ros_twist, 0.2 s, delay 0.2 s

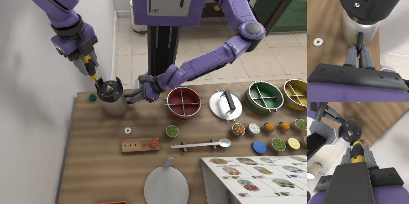R 555 -257 289, 0 1 -100, 82 -57 0, 33. L 526 -143 61, 7 -76 -64, -100 -9 0, 14. Base. Camera 896 -50 674, -50 -1 -87, -3 100 1

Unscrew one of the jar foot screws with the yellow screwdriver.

right_twist: {linear: {x: -0.003, y: -0.003, z: -0.004}, angular: {x: 0.00, y: 0.00, z: -2.24}}
right_gripper: {position: 0.000}
left_twist: {linear: {x: 0.000, y: 0.000, z: 0.000}, angular: {x: 0.00, y: 0.00, z: 0.00}}
left_gripper: {position: 0.000}
cmd_vel: {linear: {x: 0.000, y: 0.000}, angular: {z: 0.00}}
